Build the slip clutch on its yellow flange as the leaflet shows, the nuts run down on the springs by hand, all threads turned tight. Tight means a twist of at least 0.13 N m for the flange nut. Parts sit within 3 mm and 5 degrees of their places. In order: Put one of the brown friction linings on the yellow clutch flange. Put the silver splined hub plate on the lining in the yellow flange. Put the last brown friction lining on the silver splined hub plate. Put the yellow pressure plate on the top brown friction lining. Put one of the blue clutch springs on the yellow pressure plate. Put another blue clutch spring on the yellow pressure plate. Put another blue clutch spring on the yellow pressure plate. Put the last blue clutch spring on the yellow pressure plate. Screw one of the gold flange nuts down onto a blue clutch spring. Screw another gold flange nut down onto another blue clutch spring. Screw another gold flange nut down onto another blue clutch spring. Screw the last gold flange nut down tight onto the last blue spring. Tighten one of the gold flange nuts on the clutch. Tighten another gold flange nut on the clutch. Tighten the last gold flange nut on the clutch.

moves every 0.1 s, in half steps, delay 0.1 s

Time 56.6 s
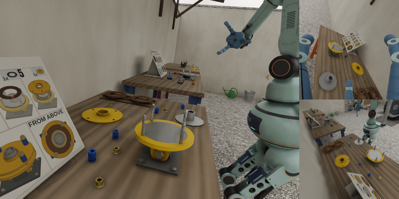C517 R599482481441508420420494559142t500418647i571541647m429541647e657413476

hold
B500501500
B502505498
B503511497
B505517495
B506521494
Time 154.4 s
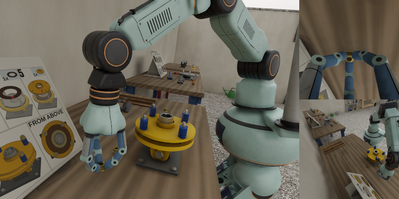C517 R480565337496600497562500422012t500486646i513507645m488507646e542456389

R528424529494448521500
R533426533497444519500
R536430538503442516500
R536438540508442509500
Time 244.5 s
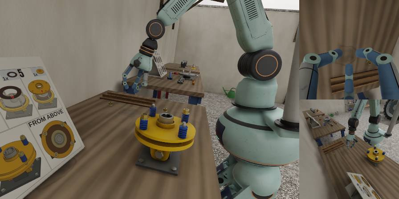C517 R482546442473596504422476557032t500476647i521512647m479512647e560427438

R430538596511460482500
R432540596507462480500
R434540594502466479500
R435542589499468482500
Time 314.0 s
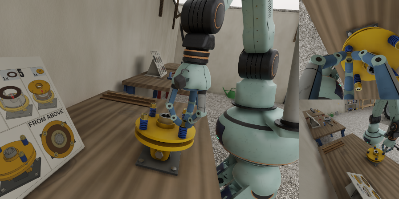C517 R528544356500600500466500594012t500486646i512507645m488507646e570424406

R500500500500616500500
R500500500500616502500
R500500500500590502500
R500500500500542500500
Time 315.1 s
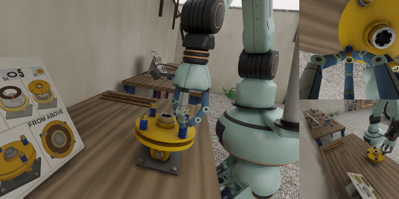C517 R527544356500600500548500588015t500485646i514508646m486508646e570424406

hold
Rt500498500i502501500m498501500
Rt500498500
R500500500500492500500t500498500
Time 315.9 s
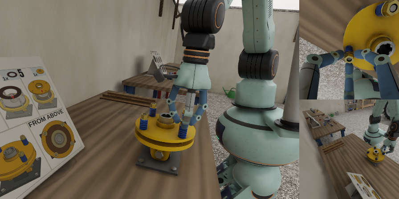C517 R527544356500600500493500600024t500480646i517510647m483510647e570424406

R500500500500386498500
R498500500500386500500
R500500500500384500500
R500500500500386498500
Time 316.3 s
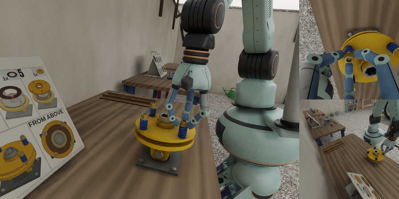C517 R528544356500600500413500549024t500480646i517510647m483510647e570424406

R500500500500384498500
R500500500500384498500
R500500500500386498500
R500500500498388500500
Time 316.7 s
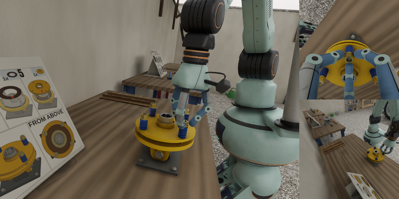C517 R527544356500600500403500476024t500480646i517510647m483510647e570424406

R500500500498384500500
R500500500500384500500
R500500500500386498500
R500500500500386498500
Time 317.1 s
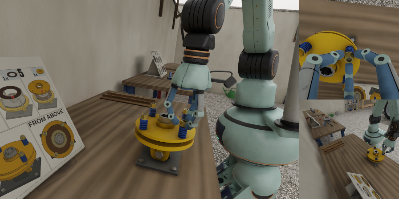C517 R527544356500600500456500410024t500480646i517510647m483510647e570424406

R500500500500384500500
R500500500500386500500
R500500500500384500500
R500500500500384500500
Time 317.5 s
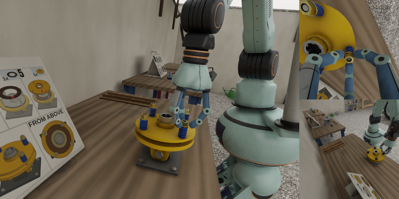C517 R527544356500600500541500409024t500480646i517510647m483510647e570424406

R500500500500386500500
R500500500500386500500
R500500500500386500500
R500500500500392498500
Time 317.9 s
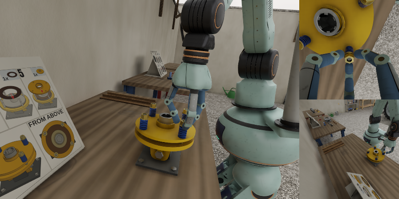C517 R527544356500600500596500472024t500480646i517510647m483510647e570424406

R500500500500432498500
R500500500500478500500
hold
hold
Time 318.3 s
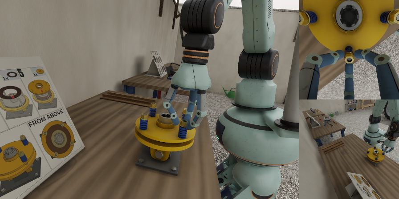C517 R527544356500600500600500502024t500480646i517510647m483510647e570424406

Rt500504501i495497500m505497500
hold
Rt500504501i495497500m505497500
Rt500503499i497498498m504498498
Rt500506497i492495496m508496496
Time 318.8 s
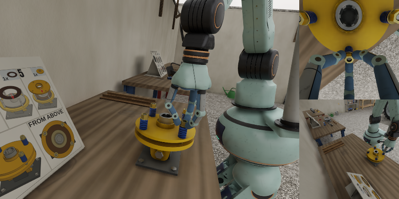C517 R527544356500600500600500502015t500484647i513508647m487508647e570424406

Rt500509495i488493493m512493493
R500500500500526500500t500510495i486492492m514492492
R500500500500572500500
R500500500500602502500
R500500500500612502500m512492493
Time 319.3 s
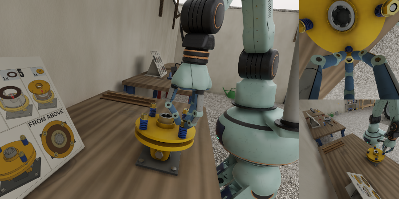C517 R527545356500600500594500467012t500486646i513507646m488507646e570424406

R500500500500616500500
R500500500500616500500
R500500500502616500500
R500500500502614500500
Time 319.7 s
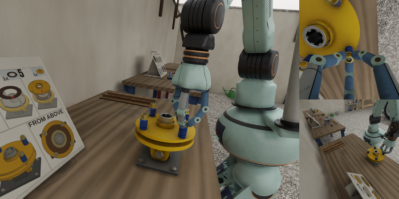C517 R527545356500600500535500406012t500486646i512506646m488507646e570424406

R500500500500614502500
R500500500500614502500
R500500500500614500500
R500500500500616500500
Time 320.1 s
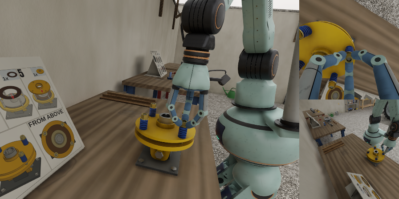C517 R527545356500600500451500413012t500485646i513506646m489507646e570424406

R500500500500616500500i486495492
R500500500500616500500
R500500500500614500500
R500500500500616502500
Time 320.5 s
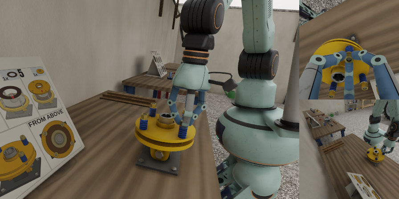C517 R527545356500600500402500481012t500485646i512507646m488506646e570424406

R500500500500616502500
R500500500500614500500
R500500498500614500500
R500500498500616500500
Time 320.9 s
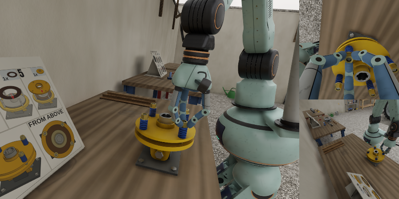C517 R527545356500600500423500563012t500485646i512507646m488506646e570424406

R500500500500616502500
R500500500500614502500i488494493
R500500498500616500500
R500500498500616500500
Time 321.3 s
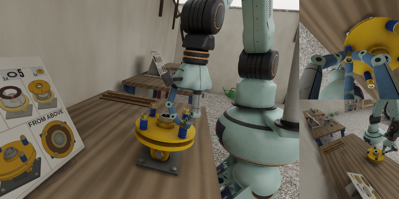C517 R527545356500600500499500600012t500486646i512507646m488507646e570424406

R500500500500588502500
R500500500500544502500
hold
hold
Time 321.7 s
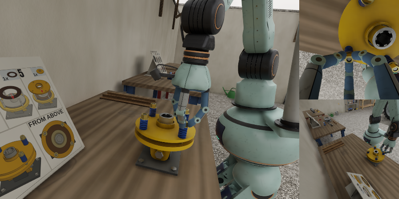C517 R528545356500600500549500587012t500486646i512507646m488507646e570424406

Rt500507496i490495495m509495495
Rt500502499i497498499m503498499
Rt500499500i501501500m499500500
Rt500497500i503502500m497501500
Rt500496500i503502500m497502500
hold
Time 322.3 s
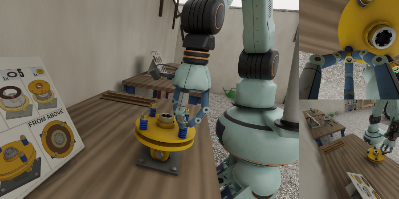C517 R527545356500600500549500587018t500483646i515509646m486508646e570424406

Ri502501500m498501500
Rt500499500m498501500
R500500500500492500500t500499500i501501500m498501500
R500500500500452498500i501501500
R500500500500410498500
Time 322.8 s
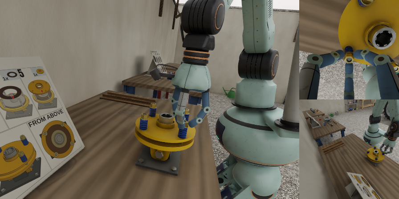C517 R527545356500600500542500591023t500480646i517510646m483510646e570424406

R500500500500390500500
R500500500500384500500i501500500
R500500500500384500500
R500500500500384498500
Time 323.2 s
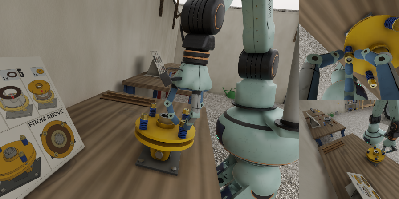C517 R527545356500600500461500592024t500480646i517510646m483510646e570424406

R500500500500386498500
R500500500500386498500
R500500500500386500500
R500500500498384500500
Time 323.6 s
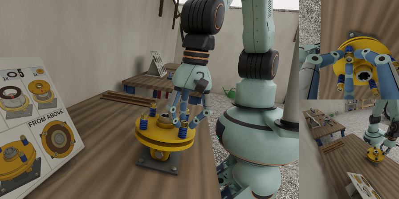C517 R528545356500600500405500530024t500480646i518510646m483510646e570424406

R500500500500386498500
R500500500500386498500
R500500498500384498500
R500500500500386500500
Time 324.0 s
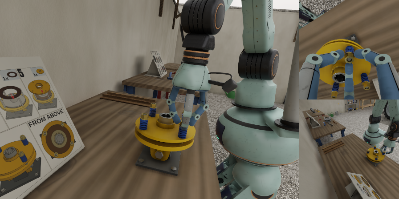C517 R527545356500600500416500446024t500480646i518510646m483510646e570424406

R500500500500388500500
R500500500500386500500
R500500500500384498500
R500500500500384498500
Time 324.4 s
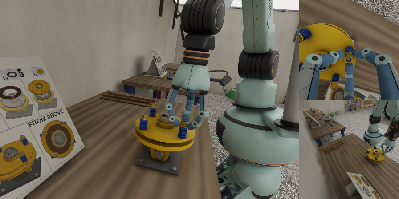C517 R528545356500600500498500400024t500480646i518510646m483510646e570424406

R500500500500386500500
R500500500500386500500
R500500500500386500500
R500500500500386498500
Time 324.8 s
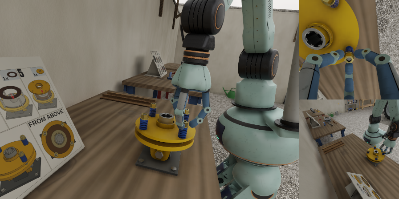C517 R527545356500600500575500434024t500480646i518510646m483510646e570424406

R500500500500386498500
R500500500500394500500
R500500500500434500500
R500500500500476500500
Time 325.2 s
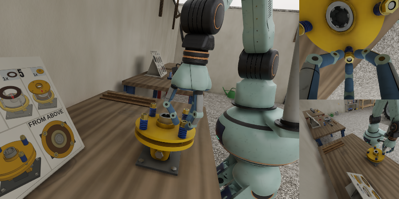C517 R527545356500600500600500497024t500480646i518510646m483510646e570424406

hold
hold
Rt500505500i495497500m505497500
Rt500503499i496498498m504498498
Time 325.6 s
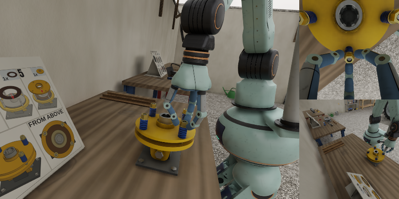C517 R527545356500600500600500502023t500481646i517510646m483510646e570424406

Rt500513494i483490491m517490491
Rt500504500i496498500m503498500
Rt500499501i500500501m500500501
Rt500511495i485492491m515491491
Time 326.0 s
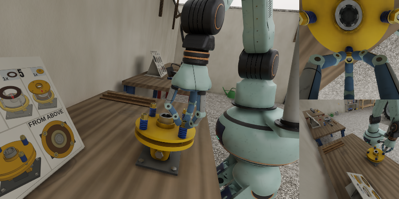C517 R527545356500600500600500502015t500485646i513508646m487507646e570424406

Rt500523484i470483475m530483475
Rt500529479i465480466m535480466
R500498500500508500500t500527481i466481468m534481468
R500498500500548500500
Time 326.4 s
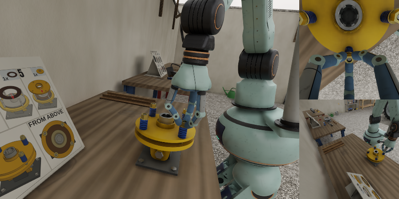C517 R527545356500600500600500499011t500487644i512507645m489507645e570424406

R500498500500592502500m534480468
R500498500500612502500
R500498500500616502500
R500498500500614502500
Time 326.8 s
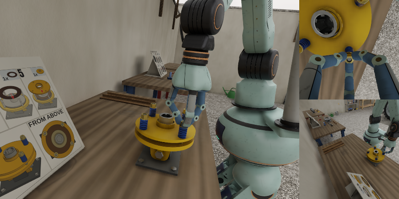C517 R527545356500600500571500430011t500487644i512507645m489507645e570424406

R500498500500614502500
R500498500500614502500
R500498500500616502500
R500498500500616502500
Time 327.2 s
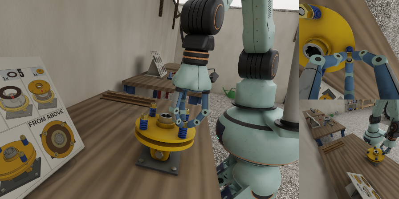C517 R527545356500600500491500400011t500487644i512507645m488507645e570424406

R500498500500614500500
R500498498502614500500
R500498498502614500500
R500498500500614502500
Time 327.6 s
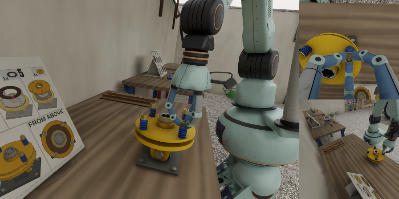C517 R527545356500600500418500443011t500487644i512507645m488506645e570424406

R500498500500614502500
R500498498502616500500
R500498498502616500500
R500498500500616500500
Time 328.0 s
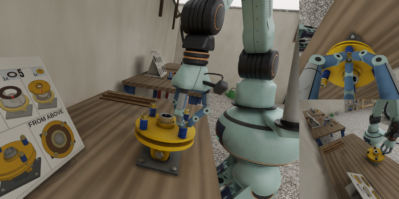C517 R528545356500600500407500536011t500487644i512507645m488506645e570424406

R500498500500616500500
R500498500500614500500
R500498500500606500500
R500498500500566500500
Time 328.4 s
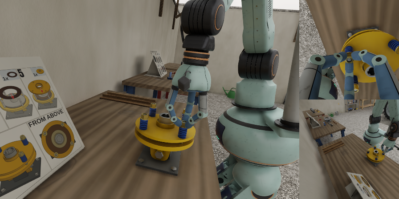C517 R528545356500600500456500590011t500487644i512506645m489507645e570424406

hold
Rt500526482i464483468m533479467
hold
Rt500525484i466483470m532480469
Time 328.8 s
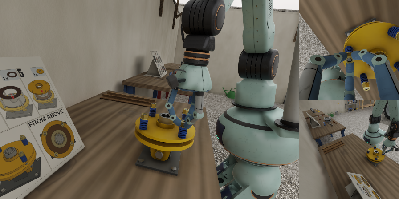C517 R528545356499600500464500593011t500487644i513506645m489508645e570424406

R498498500500502498500t500512493i481491488m518489488
Rt500499500i500499500m501500500
Rt500498500i502501500m498501500
Rt500497500i503502500m497502500
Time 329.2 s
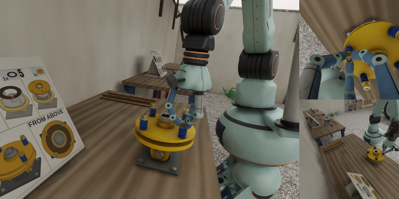C517 R527545356500600500465500594014t500485645i514506645m488508646e570424406

hold
hold
hold
Ri501501500m498501500
R500500500500492500500t500497501i502502501m497501501
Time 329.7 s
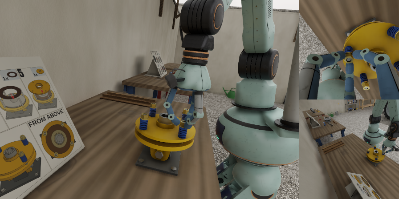C517 R527545356500600500465500594019t500483645i516508645m486510645e570424406

R500500500500482500500i502502501m496501501
R500500500500470500500t500496501i502502501
R502500500500456500500t500497501
R502500500500446500500i501501501
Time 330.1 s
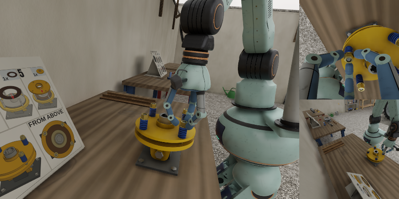C517 R527545356500600500445500583025t500479646i518510646m482511646e570424406

R500500500500442500500t500499501i501501501m499500501
R498500500500438500500
R500500500500438500500
R500500500500438500500
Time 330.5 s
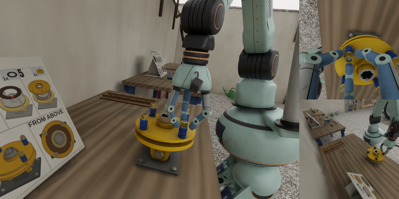C517 R527545356500600500414500550028t500478647i519511647m481511647e570424406

R500498500500436500500
R500498500500438498500
R500500500500438498500
R500500500500438500500
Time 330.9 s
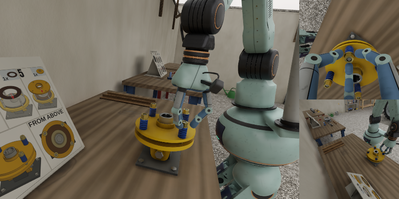C517 R527545356500600500400500504028t500478647i519511647m481511647e570424406

R500500500500438500500
R500500500500438500500
R500500500500438500500
R500500500500438500500
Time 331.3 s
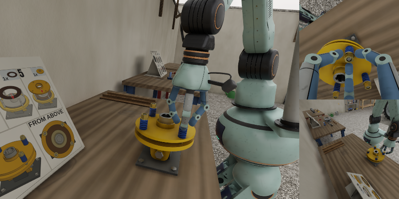C517 R527545356500600500409500458028t500478647i519511647m481511647e570424406

R500500500500436500500
R500498500500440500500
R500498500500444498500
R500500500500454498500
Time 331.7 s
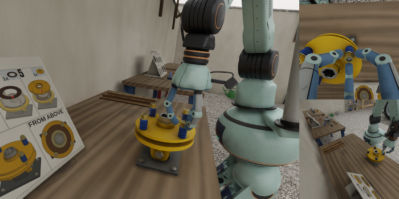C517 R528544356500600500437500422028t500478647i519511647m481511647e570424406

R500502500500468500500
R500500500500482500500
hold
hold
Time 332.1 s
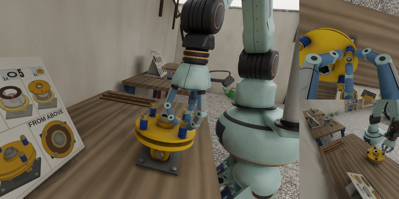C517 R527544356500600500450500413028t500478647i519511647m481511647e570424406

Rt500501500i499499500m502499500
R500500500500504500500t500512500i490494500m510495500
R500500500500512500500t500509497i489494495m511494495
R500500500500538500500t500504500i496498500m504498500
R500500498500560502500t500504498i495497497m505497497
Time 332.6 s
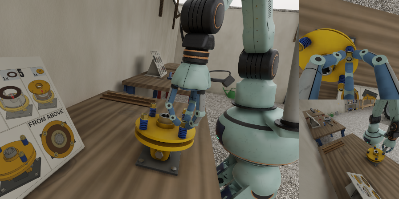C517 R527545356500600500443500418014t500485646i513507646m488508646e570424406

R500500500500544502500t500517492i479489488m520487488
R500500500t500529482i466482473m533480472
Rt500533476i462480465m536476464
Rm535476465
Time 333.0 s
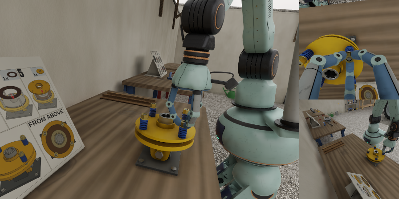C517 R527545356500600500425500434011t500486646i513505646m490508646e570424406

Rt500532477
hold
hold
R500498498500502498500
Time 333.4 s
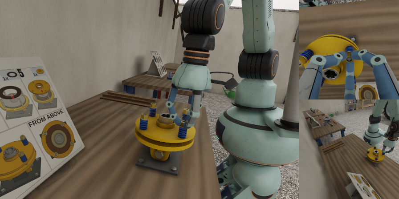C517 R527545356499600500425500434011t500487646i512505646m490508646e570424406

hold
R500498498500502500500m534475466
hold
hold
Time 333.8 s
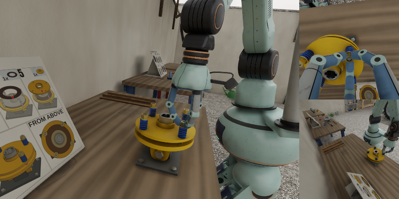C517 R527545356500600500424500435010t500487646i512505646m490508646e570424406

hold
R500498498500502500500i462482466
hold
Rm533474466
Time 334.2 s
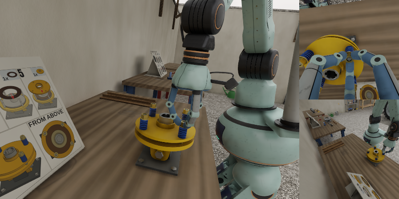C517 R527545356500600500423500436010t500487646i512506646m490508646e570424406

hold
hold
R500498500500502500500
hold
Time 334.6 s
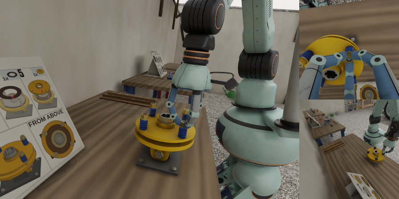C517 R527545356499600500423499436010t500487646i512506646m489507646e570424406

hold
R500498500500502498500
hold
hold
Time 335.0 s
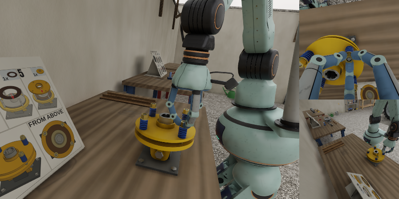C517 R527545356500600500423500437010t500487646i512506646m489507646e570424406

R500498500500502500500
hold
hold
Rm533474465
R500498500502502500500
